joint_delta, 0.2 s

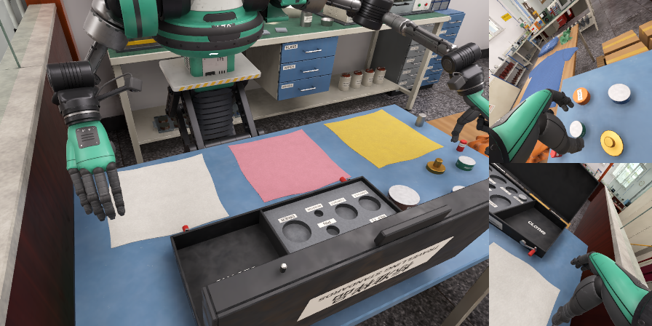R joints -6 35 20 131 38 -86 9, 409 -346 129, 0 1 -100, 100 0 0, 96, tips 15 -12 123, 21 106 124, 4 106 125, -13 107 122, -28 104 102. L joints 41 73 -42 84 53 -53 42, 543 522 91, 1 -1 -100, -89 -45 0, 63, tips 14 -8 125, 24 -86 126, 6 -86 125, -10 -41 66, -21 -40 59. Torso joints 281. Base. Camera 925 -301 546, -72 33 -61, 41 91 1

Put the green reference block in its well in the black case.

Rt500500500 L495505504474511512483501t500500500i500500500m500500500r500500500l499500499 B500500500
